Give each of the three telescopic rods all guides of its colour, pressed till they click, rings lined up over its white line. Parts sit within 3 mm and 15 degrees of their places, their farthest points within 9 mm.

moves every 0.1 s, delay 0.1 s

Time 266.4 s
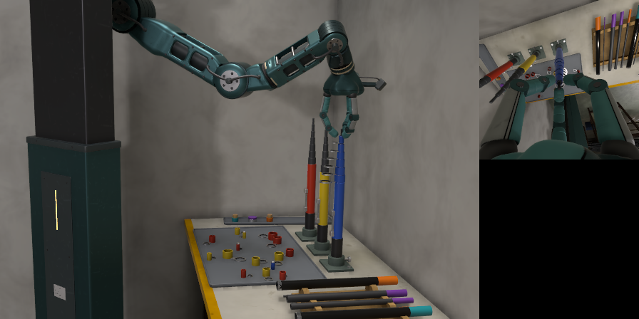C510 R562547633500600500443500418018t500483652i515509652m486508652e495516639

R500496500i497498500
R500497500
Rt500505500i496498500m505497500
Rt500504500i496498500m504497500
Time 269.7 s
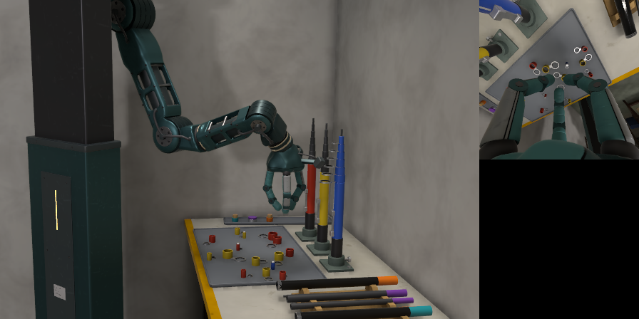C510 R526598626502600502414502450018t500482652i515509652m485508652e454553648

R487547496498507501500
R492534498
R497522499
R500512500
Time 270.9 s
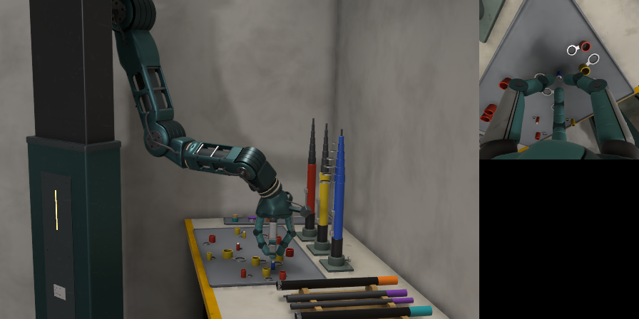C510 R520624624500600500409500459018t500482652i515509652m485509652e449556651

R500515500t500504500i496498500m504498500
R500510500t500504500
R500505500t500504500i496498500m504498500
Rt500503499i496498498m504498498
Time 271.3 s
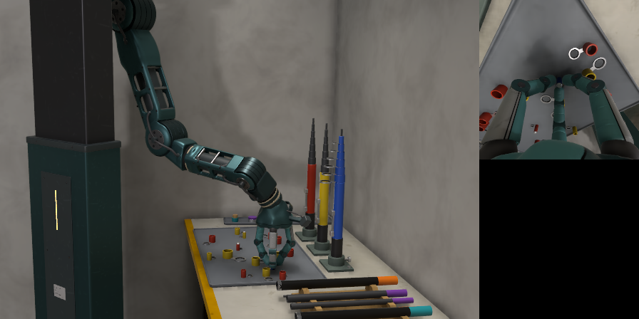C510 R520630624500600500408500460012t500486652i513507652m488507652e450555650

Rt500501500i499499500m501499500
Rt500502499i497498498m503498498
R500499500t500505498i494496497m507496497
R500494500t500508496i490494494m511494494
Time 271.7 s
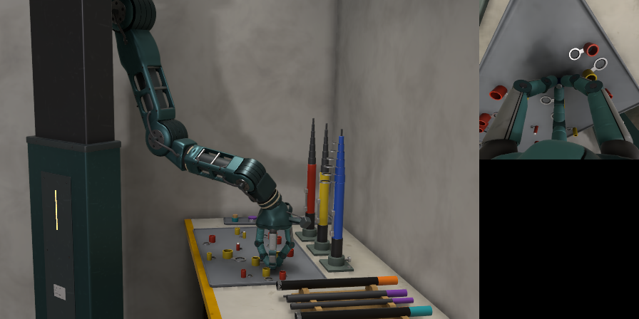C510 R521631624500600500408500460008t500487652i511506652m490506652e450555650

R500486500
R503471501501499500500
R506457502501497499500m509495495
R511445504501494499500
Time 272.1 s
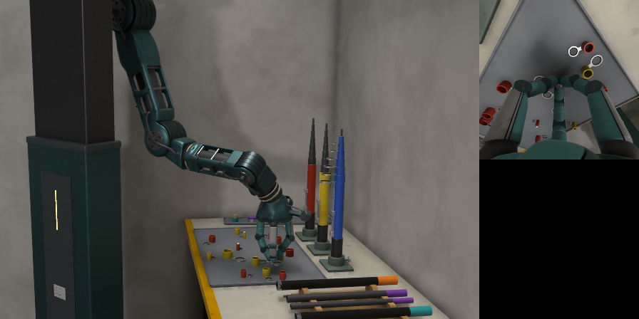C510 R521624624500600500409500459005t500489651i510506651m491505652e449556650

R515438506502492499500
R519435507502490499500
R520436507502489499500
R522435507502489499500
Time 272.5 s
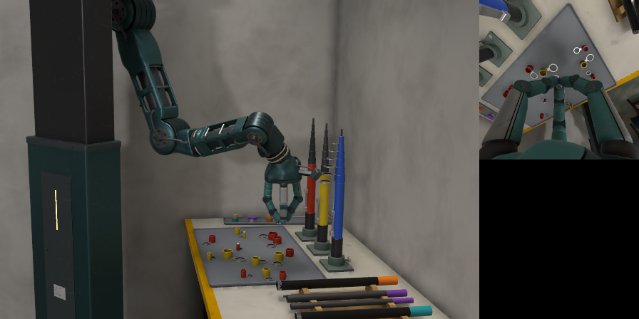C510 R527598626502600502414503449005t500489651i510506651m491505652e454553648

R522436507502489500500
R523437508501489500500
R525437507501489501500
R527439507501489501500
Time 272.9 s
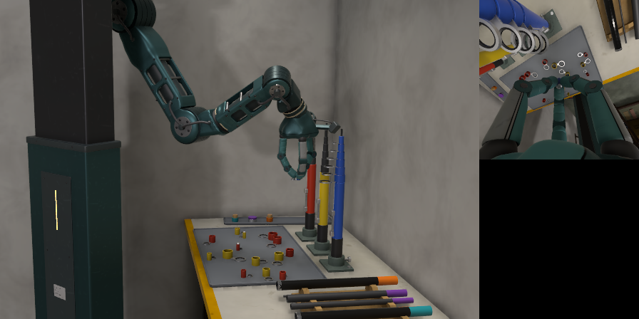C510 R537570630503600504424505436005t500489651i510506651m491505652e469544642

R529441507500488501500
R532446506499489501500
R535454505498491501500
R534470503497493500500
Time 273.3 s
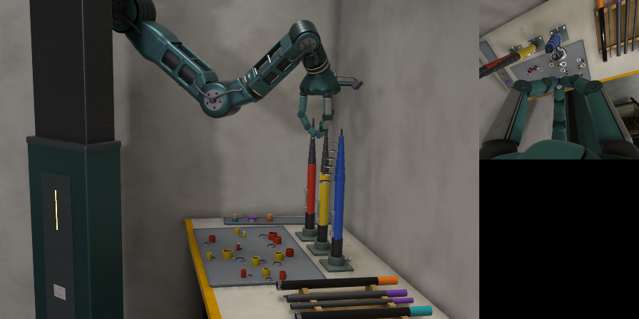C510 R549544633501600504436504424005t500489651i510506651m491505652e488526638

R531487501497495500500
R519501500498498500500
R508507499498499499500
R502507499
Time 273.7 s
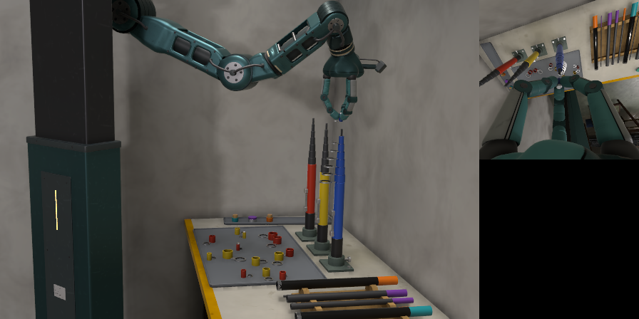C510 R562537633499600501442500419005t500489651i510506651m491505652e498511638

R500504500
hold
hold
hold
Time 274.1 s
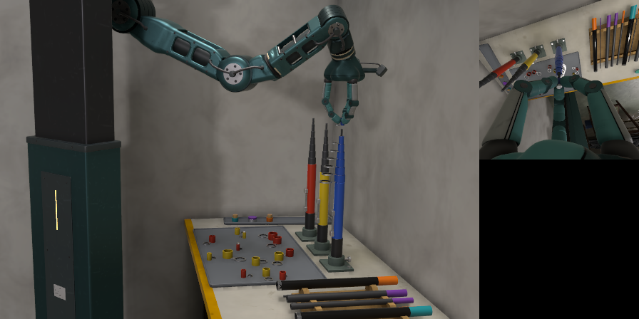C510 R562539633500600500442500418005t500489651i510506651m491505652e497512639

R500501500
R499503500
R499504500
R499505500i492494496
R500506500
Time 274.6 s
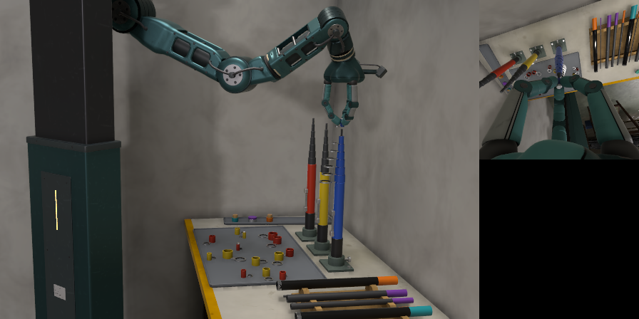C510 R562540633500600500442500419005t500489651i510506651m491505652e497513639

R500505500
R500503500
R500502500
hold
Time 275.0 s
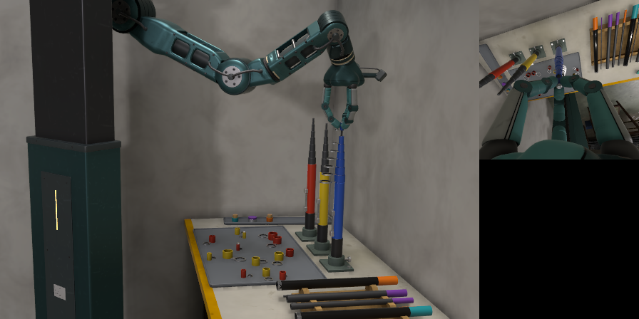C510 R562542633500600500442500418005t500489651i510506652m491505652e496514639

hold
hold
R500501500t500505497i494495496m506495496
R500503500t500504498i496496497m505496497
R500505500t500503499i497497498m504497498
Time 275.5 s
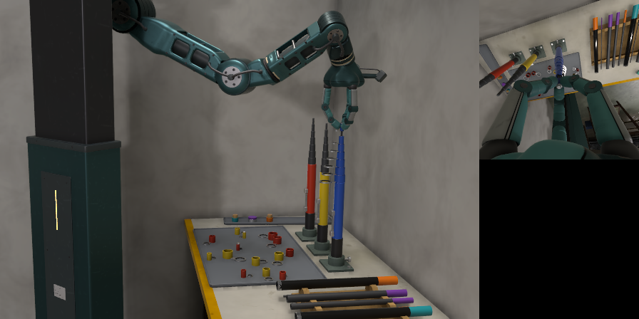C510 R562542633500600500442500419005t500489651i510506652m491505652e496514639

R500506501t500502500i498498499m502498499
R500505500t500501500i499499500m501499500
R500504500t500500499i500500499m500500499
R500501500t500499499i501500499m499500499
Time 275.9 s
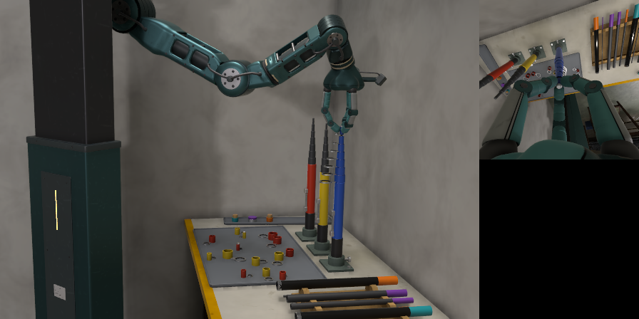C510 R562545633500600500442500419007t500488652i510506652m490506652e496515639

R500498500t500498499i501501499m499501499
R500492500t500497500i502501500m498501500
R500487500t500497500i502501500m497501500
R500488500i503502501m497502501
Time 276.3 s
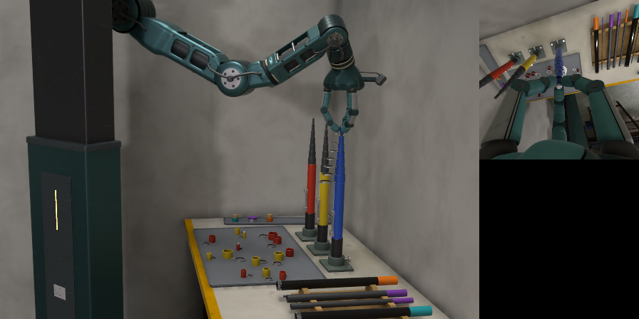C510 R562544633500600500442500419010t500486651i512507651m489506652e496515639

R500493501t500501501i499500501m501499501
R500497501t500503501i497498501m503498501
R500498500
Rt500505500i496497500m505497500
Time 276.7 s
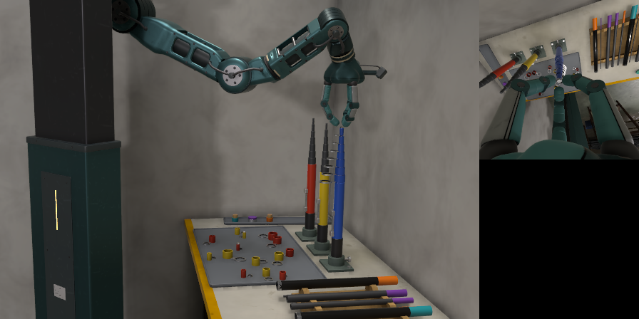C510 R562540633500600500442500419012t500485652i512507653m488507653e497513639

Rt500505500i495497500m505497500
Rt500505500i495497500m505497500
Rt500505500i495497500m504497500
Ri498499499m502499499
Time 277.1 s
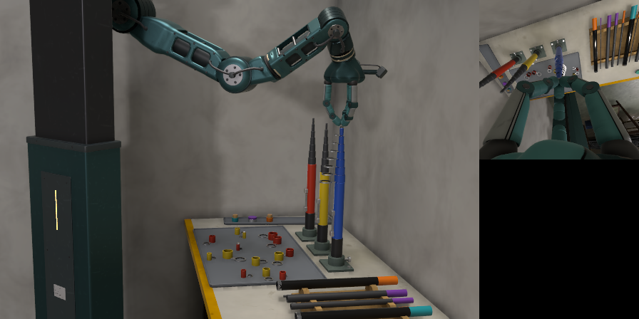C510 R562540633500600500442500419001t500491653i508504653m493504653e497513639

R500502500t500503498i495497497m506497497
R500504500t500504498i494497497m506496497
R500507500
R499510500
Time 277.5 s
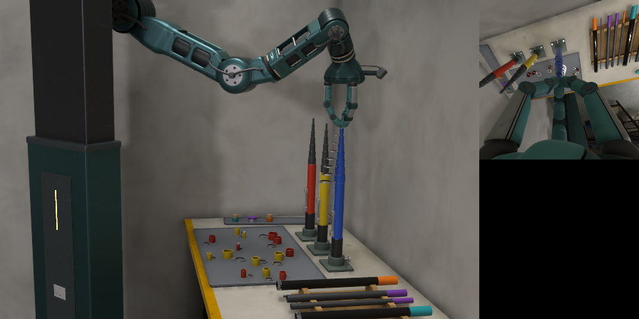C510 R562541633500600500442500419000t500492653i507504653m493504654e497513639

R499514501
R500519500
R501522500
R502524500
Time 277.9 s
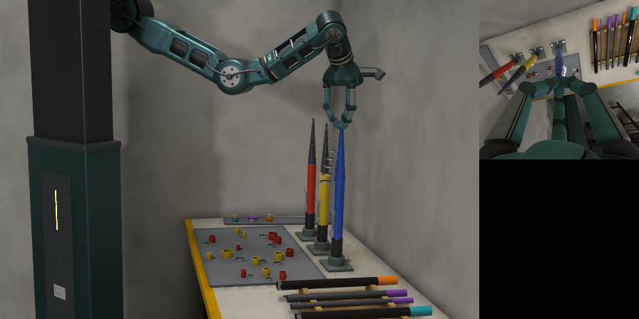C510 R562542633502600499442501418000t500492653i506504653m495503653e496514639

hold
hold
R501506501t500506497i491495495m508495496
R499491501500500502500t500505498i493496496m507496497
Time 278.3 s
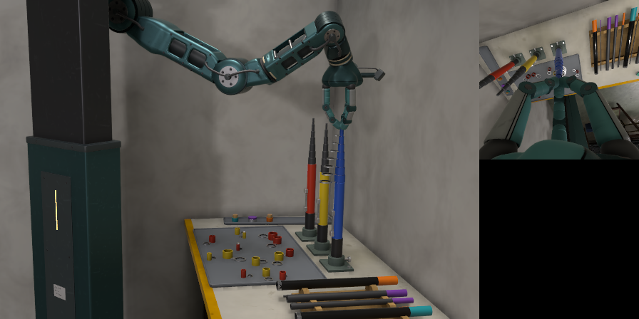C510 R562542633503600499442501418000t500492653i506504653m495503652e496514639

R492487502499501497500t500502499i498499499m502499499
R482488503497501492500t500497500i503502500m497502500
R468499506496501490500t500492500i507504500m492505500
R461511507496501489500t500487499i511506499m488507499
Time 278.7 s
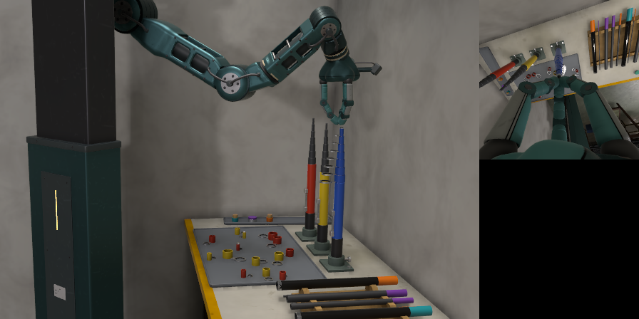C510 R559539634506600497441502419000t500491653i508504653m494504653e494519640

R457526508496500491500t500483500i514508500m485509500
R456538508497498494500i512507500m487507500
R455546508498495498500
R454549508498493501500
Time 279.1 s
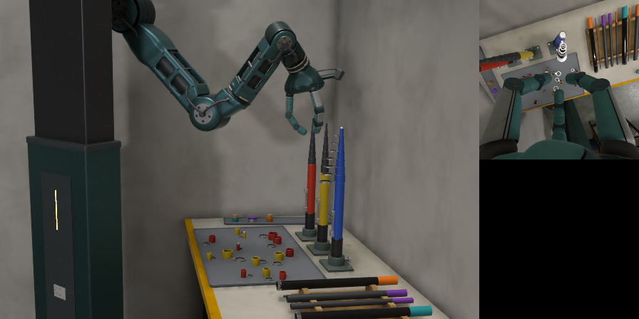C510 R541548637521597492442505418031t500475653i520512653m480512652e476540644

R455550508499492504500
R457552508500491506500
R460553508501490507500
R462554508501490507500
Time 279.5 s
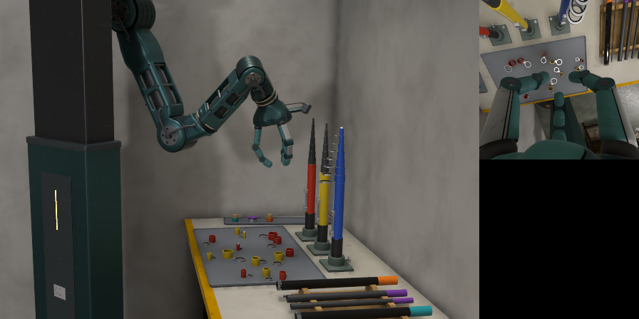C510 R521570640518598492452502412038t500473653i524514653m476514653e455554651

R462555507502490507500
R462555507502490508500
R464555507502491507500
R466554507502492506500
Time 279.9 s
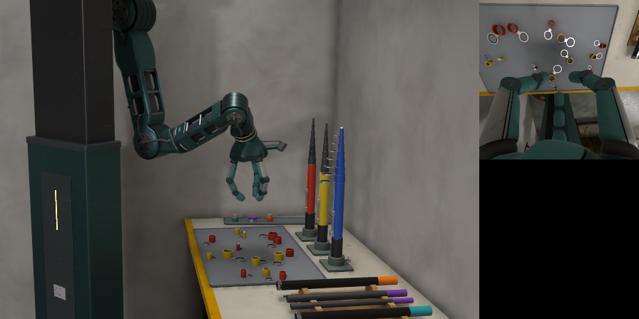C510 R505594644508600497466500406038t500473653i524514653m476514653e439559658

R472549506502493505500
R481541504501495504500
R490531502
R496521501500499501500
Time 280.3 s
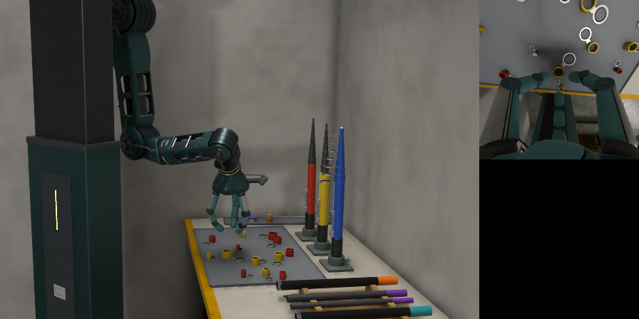C510 R492615646501600500476500403038t500473653i524514653m476514653e430560662

R499511500
R500505500
R500502500
hold
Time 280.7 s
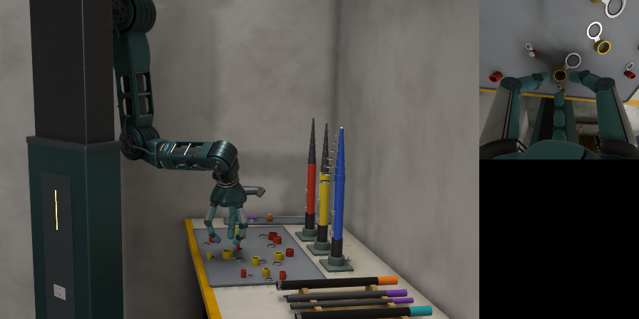C510 R491622646500600500477500403038t500473653i524514653m476514653e430560662

hold
R500504500
R500508500
R500514500
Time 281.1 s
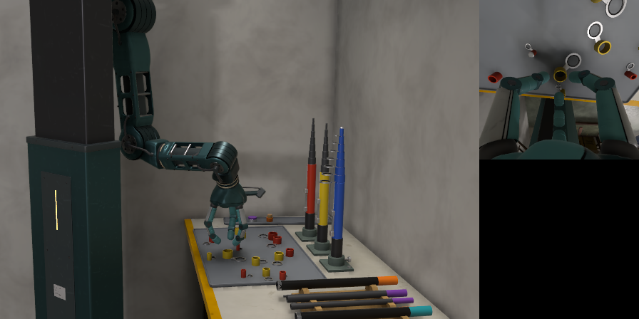C510 R491623646500600500477500403038t500473653i524514653m476514653e430560662

R500518500t500503500i497498500m503499500
R500515500t500506500i495497500m504497500
R500510500
R501505500t500505500i496498500m505497500
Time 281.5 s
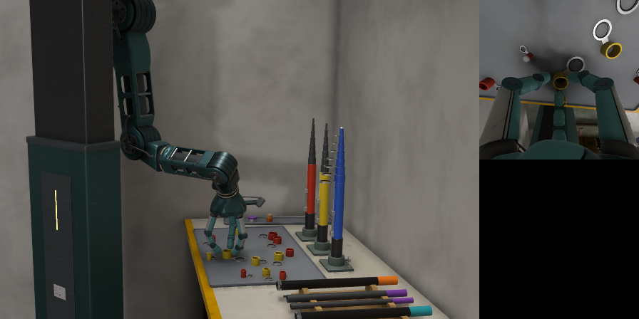C510 R491629646500600500477500403034t500475653i522512653m478513653e431560662

Rt500503499i495497498m504497499
R500500500t500501500i498499500m502499500
Rm501499500
hold
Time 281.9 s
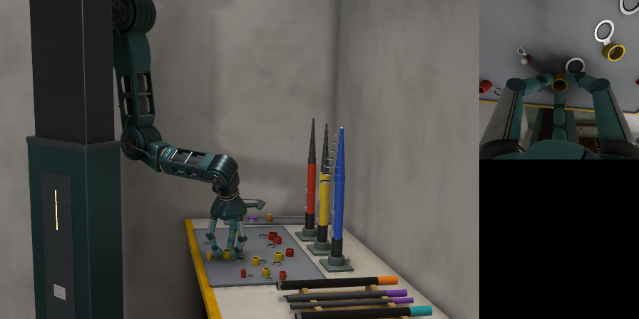C510 R491630646500600500477500403025t500480652i518510653m481511653e431560661

R500499500t500503500
R500493500t500505500
R500484500499498499500t500506500
R504473501495491497500t500502499i494497498m505497498
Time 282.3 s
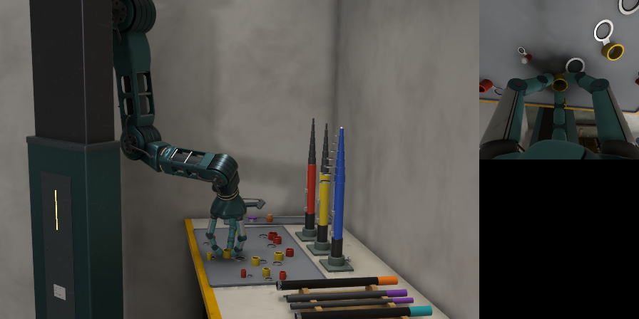C510 R491629646500600500477500403025t500481653i518511653m481511653e431560662

R508465502490483493500t500505497i490494496m510495496
R512462503484473489500t500508495i486492493m514492493
R515463504479465487500m513493494
R517466505477462487500i488493494
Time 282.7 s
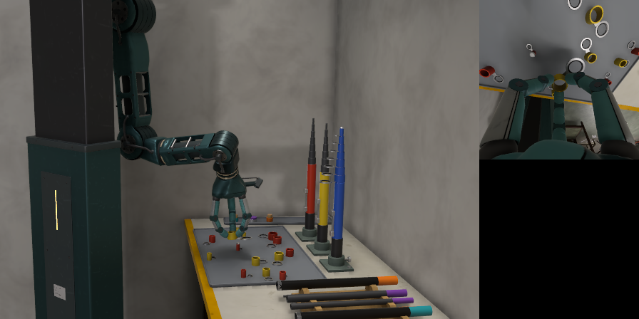C510 R495615646512598487501486401022t500482653i517510653m482510653e428560664

R518467504476462487500m512494494
R518467504476462487500
R519468503476461488500
R520467503476461490500
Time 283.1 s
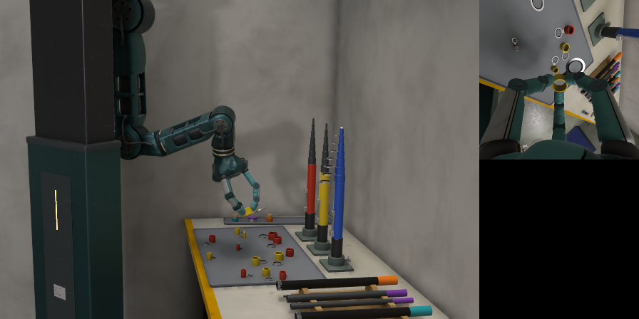C510 R503600648545584469546449427022t500482652i517510653m483510652e423560665

R520467504475462492500
R522466504474462494500
R523465503474462496500
R523464503474462499500
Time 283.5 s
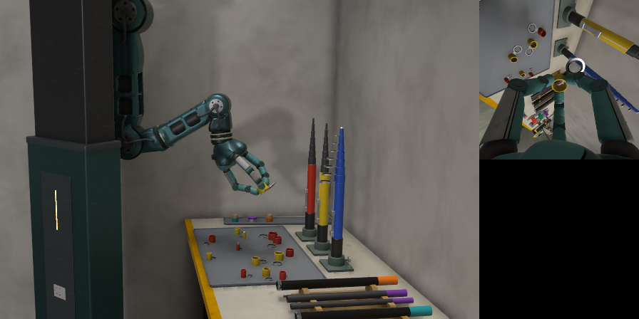C510 R513584650571566476565425486022t500482652i517510653m483510652e423560665

R524464504474463501500
R524464505473464503500
R525464505473465505500
R526464506473465507500
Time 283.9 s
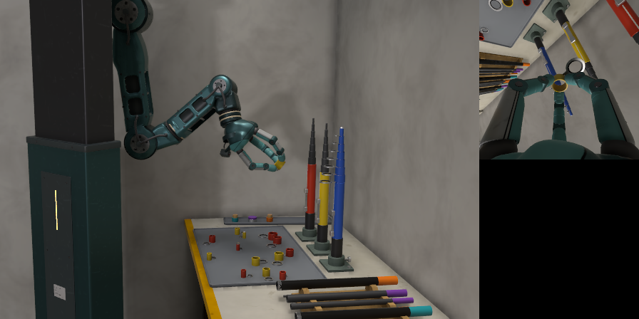C510 R524568652579560494555433550022t500482652i517510653m483510652e434560665

R527463507473466509500
R528463507473467512500
R529464508474468515500
R530465509475468518500
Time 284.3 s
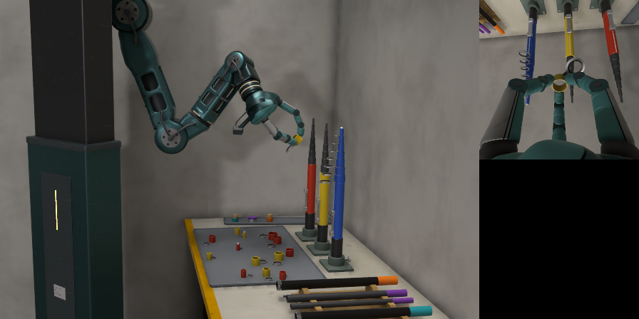C510 R535552655570571507524468592022t500482652i517510653m483510652e455555666

R530467510477469521500
R530472512480472525500
R529478513484475527500
R527486514489480527500
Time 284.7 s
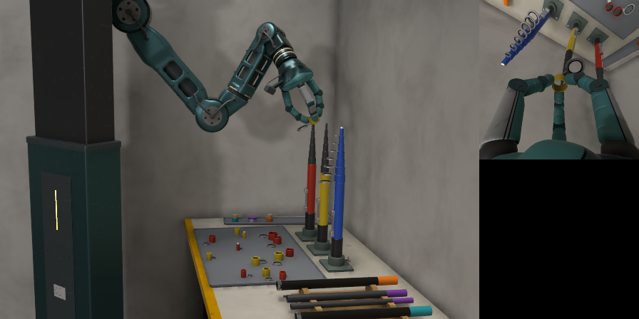C510 R548539659540592505483502599022t500482652i517510653m483510652e482539670

R523494513494486525500
R515502509498492518500
R507507505500496510500
R502507502501499504500
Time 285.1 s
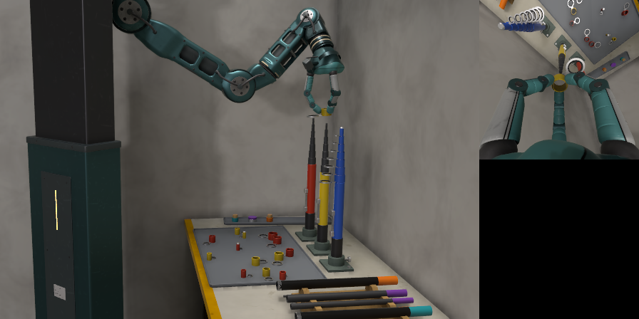C510 R557536664504600499460502592022t500482652i517510653m483510652e497520674

R500504500i487494494m512494495
R499502500500500500500i487494494m512494495
Ri487494494m512494495
R500501500i487494494m512494494
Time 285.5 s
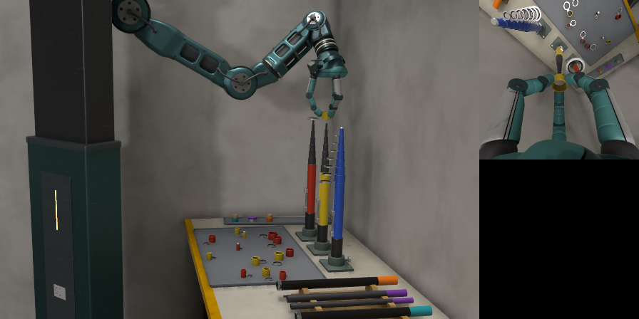C510 R557538665500600500459500591022t500482652i517510653m482510653e497519674

Ri487494494m512494494
Ri487494494m512494494
Ri487494494m512494495
R500502500t500506497i490496495m510496496
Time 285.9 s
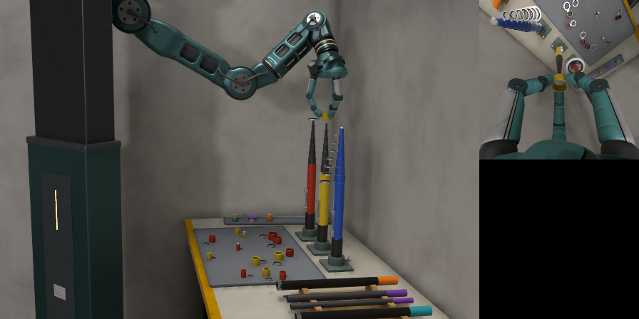C510 R557538664500600500459500591022t500482652i517510653m483510652e497520674

R500505500t500504498i491497496m508497497
R500512500i493498497m507497497
R500521500t500503499i493498498m506498498
R500529500t500502499i494498498m505498498
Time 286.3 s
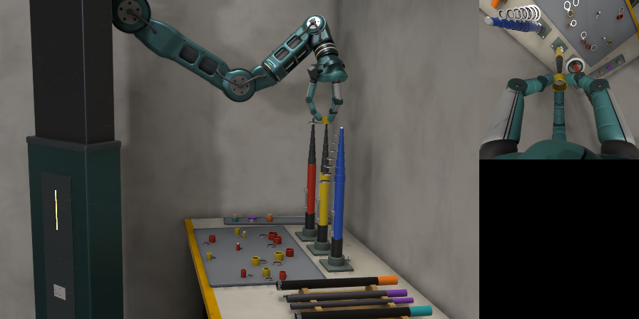C510 R557542664500600500459500591023t500481652i517510653m482510653e496521674

R500534500i494498498m505498498
R500536500i495498498m505498498
R500536500i495499498m504499498
R500531499503500501500t500502499i495499498m504499498
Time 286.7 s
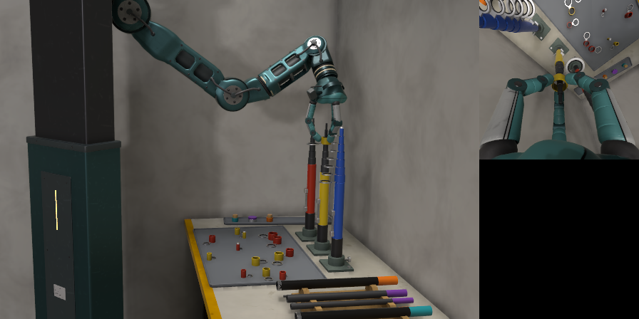C510 R557557664499600500459500591023t500481652i517510653m482510653e492527673

R500523498507500503500i495499498m504499498
R501514497512500504500i495499498m504499499
R502508497515500506500i495499498m504499499
R502506496516500507500i495499498m504499499
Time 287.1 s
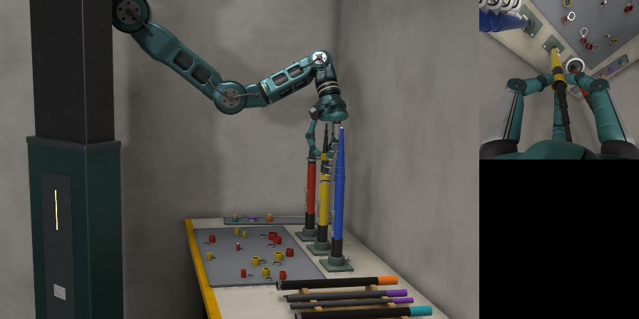C510 R557566664494599513459486590024t500481652i517510653m482511653e491529670

R501505496517500507500t500501500i495499498
R501506497515500506500i495499498m504498498
R501507498511500505500i495499498m504498498
R501509498507500503500i495499498m505498498
